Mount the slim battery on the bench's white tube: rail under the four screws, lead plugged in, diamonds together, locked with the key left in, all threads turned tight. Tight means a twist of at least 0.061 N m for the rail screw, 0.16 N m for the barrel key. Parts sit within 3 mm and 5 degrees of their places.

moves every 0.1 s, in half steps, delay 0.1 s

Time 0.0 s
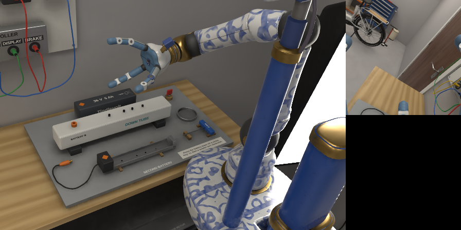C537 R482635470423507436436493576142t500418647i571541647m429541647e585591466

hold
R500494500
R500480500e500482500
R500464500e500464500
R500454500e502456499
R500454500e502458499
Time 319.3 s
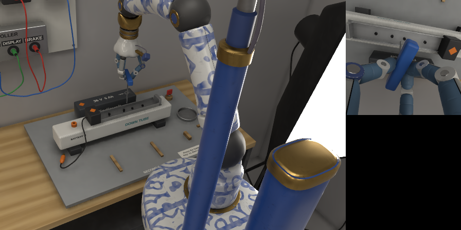C537 R480679534499600498406499467009t500482645i506508642m497508641e521590469

R499494494500392500500
R498496492500392500500
R501496493500392500500
R502496495500392500500
R500496496500398500500
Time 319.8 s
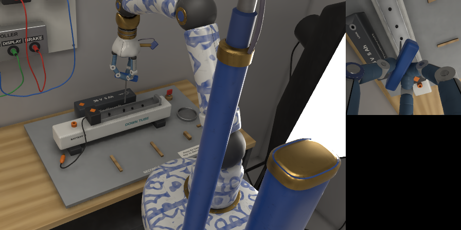C537 R480678532501600499491499400009t500482645i506508642m497508641e526589471

R499498498500438500500
R500498500500478500500
hold
hold
R500512500499496498500
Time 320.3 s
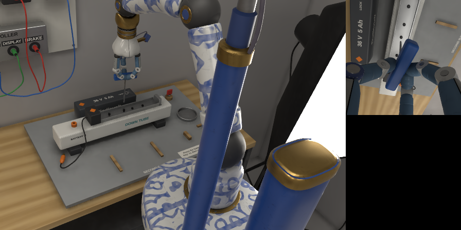C537 R480677531501600499530499405009t500482645i506508642m497508641e527589471

R500526500499490498500
R501530502
R503526501500498500500
R502520499
R500514500
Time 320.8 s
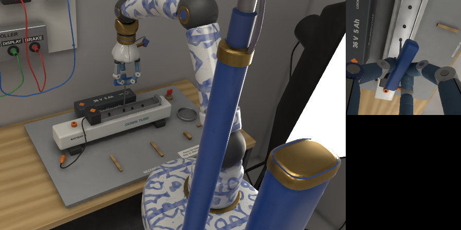C537 R480684531502600498534498406009t500482645i506508642m497508641e526591473

R500510500
R500510500500506500500
R498506501500542500500
R497504499500582500500e482502492
R496504500500598500500
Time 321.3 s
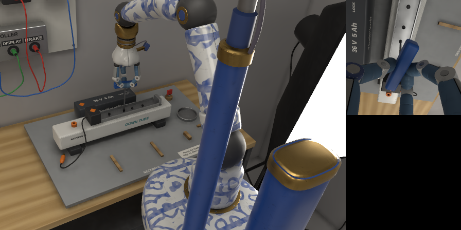C537 R480686531502600498513498401009t500482645i506508642m497508641e524591473

R494502501500600500500
R496500502500602500500
R497500504500594500500
R496500502500558500500
R498500501
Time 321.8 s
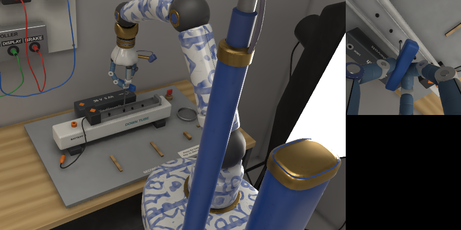C537 R479686532500600497431498428009t500482645i506508642m497508641e520592471

hold
hold
R501500502500546500500
R499500503500592500500
R498500505500608500500e480504488
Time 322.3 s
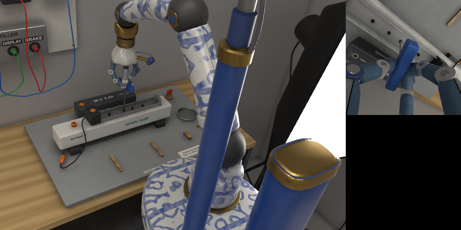C537 R479686532500600498413498450009t500482645i506508642m497508641e519592470

R500500504500610500500
R500500504498610501500
R503500505500608500500
R505500504500608500500
R504500503500610500500
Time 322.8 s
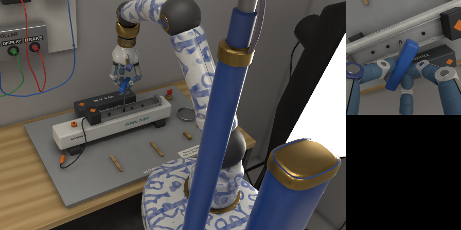C537 R479686534498600499413499549009t500482645i506508642m497508641e514593467

R504500503500610500500e479506482
R505500502500608500500
R504500500500608500500
R504500500500610500500
R505500497500610500500
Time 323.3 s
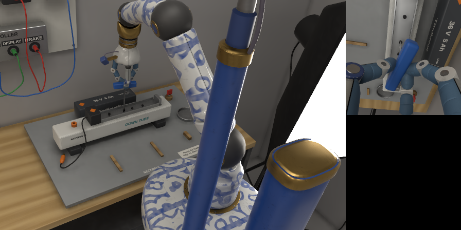C537 R480686534498600501499499600009t500482645i506508642m497508641e509594463

R505500497502610499500e471510477
R503500496502610499500
R502500495500610500500
R503500496500608500500
R503500496500608500500
